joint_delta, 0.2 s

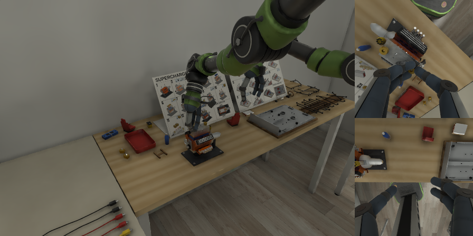R joints 18 -3 104 41 -102 94, 444 -268 1011, 0 0 -100, -24 -97 0, 65, tips 0 -42 145, 12 40 146, -12 40 146. L joints -31 39 32 -27 -98 -43, 563 -18 938, 2 -3 -100, -23 97 -3, 0, tips 0 9 144, 12 -6 145, -12 -11 147. Torso joints 837. Base. Camera 114 616 1421, 55 -67 -50, -78 -62 -3

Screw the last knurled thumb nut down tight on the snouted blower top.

R500500500500500500501t500500500i500500500m500500500 L479411654377620179499t500492497i500503499m500508497 B500500500
